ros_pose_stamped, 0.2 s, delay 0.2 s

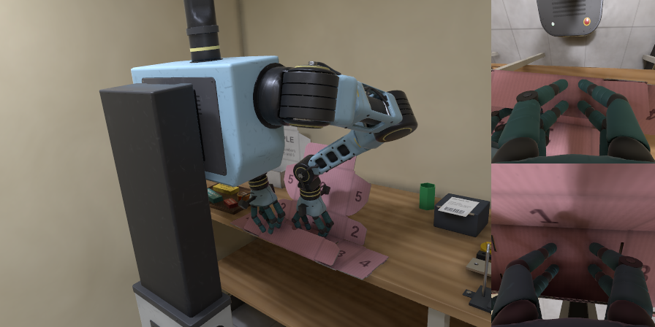R 386 2 822, 13 7 -99, -1 -100 -8, 45, tips 19 -31 131, 19 31 131, -19 31 131, -19 -31 131. L 307 105 849, 8 -14 -99, 5 99 -14, 14, tips 19 15 131, 19 -15 131, -19 -15 131, -19 15 131. Base. Camera -489 -631 1410, 66 68 -31, 69 -72 -10
right_pose: {position: {x: 0.3859, y: 0.0021, z: 0.8225}, orientation: {x: -0.997, y: 0.009, z: -0.064, w: 0.037}}
right_gripper: {position: 0.0453}
right_thumb: {thumb_x: 0.0186, thumb_y: -0.0309, thumb_z: 0.1314}
right_index: {index_x: 0.0186, index_y: 0.0307, index_z: 0.1312}
right_middle: {middle_x: -0.0186, middle_y: 0.0311, middle_z: 0.1310}
right_ring: {ring_x: -0.0186, ring_y: -0.0307, ring_z: 0.1310}
left_pose: {position: {x: 0.3074, y: 0.1046, z: 0.8490}, orientation: {x: 0.021, y: 0.996, z: -0.070, w: 0.043}}
left_gripper: {position: 0.0137}
left_thumb: {thumb_x: 0.0187, thumb_y: 0.0148, thumb_z: 0.1310}
left_index: {index_x: 0.0186, index_y: -0.0151, index_z: 0.1312}
left_middle: {middle_x: -0.0186, middle_y: -0.0147, middle_z: 0.1308}
left_ring: {ring_x: -0.0186, ring_y: 0.0146, ring_z: 0.1314}
base: {forward: 0.0000, left: 0.0000, turn_left: 0.000}

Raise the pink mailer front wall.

right_pose: {position: {x: 0.3862, y: 0.0006, z: 0.8098}, orientation: {x: -0.996, y: 0.014, z: -0.067, w: 0.052}}
right_gripper: {position: 0.0457}
right_thumb: {thumb_x: 0.0186, thumb_y: -0.0306, thumb_z: 0.1315}
right_index: {index_x: 0.0186, index_y: 0.0315, index_z: 0.1315}
right_middle: {middle_x: -0.0186, middle_y: 0.0383, middle_z: 0.1335}
right_ring: {ring_x: -0.0186, ring_y: -0.0311, ring_z: 0.1311}
left_pose: {position: {x: 0.2732, y: 0.1077, z: 0.8518}, orientation: {x: 0.034, y: 0.985, z: -0.134, w: 0.108}}
left_gripper: {position: 0.0143}
left_thumb: {thumb_x: 0.0187, thumb_y: 0.0150, thumb_z: 0.1310}
left_index: {index_x: 0.0186, index_y: -0.0157, index_z: 0.1312}
left_middle: {middle_x: -0.0186, middle_y: -0.0149, middle_z: 0.1311}
left_ring: {ring_x: -0.0186, ring_y: 0.0156, ring_z: 0.1323}
base: {forward: 0.0001, left: -0.0001, turn_left: 0.000}
